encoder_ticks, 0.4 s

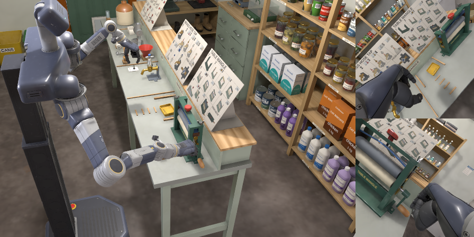R joints 63 57 -114 84 -24 -16 91, 589 -204 120, 45 16 -88, 86 22 47, 0, tips 21 44 80, 17 48 124, 6 44 75, -10 40 67, -22 38 60. L joints 86 60 -54 98 73 -90 -19, 430 439 322, 0 -1 -100, -97 26 0, 19, tips 16 -24 125, 14 -72 125, 6 -43 74, -10 -41 66, -21 -39 60. Torso joints 693. Base. Camera 162 -1309 1243, 24 76 -61, 96 -29 2
2770,2699,756,2998,1771,1865,3085,0,21,44,80,17,48,124,6,44,75,-10,40,67,-22,38,60,3031,2728,1429,3160,2874,1025,1830,19,16,-24,125,14,-72,125,6,-43,74,-10,-41,66,-21,-39,60,693,0,0,2048

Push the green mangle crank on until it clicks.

2912,2458,1000,2827,1665,2377,2995,0,21,44,80,18,48,124,6,43,74,-10,40,66,-22,38,60,3029,2729,1429,3157,2873,1026,1830,19,16,-24,125,13,-71,125,6,-44,75,-10,-41,66,-22,-40,59,693,0,0,2048
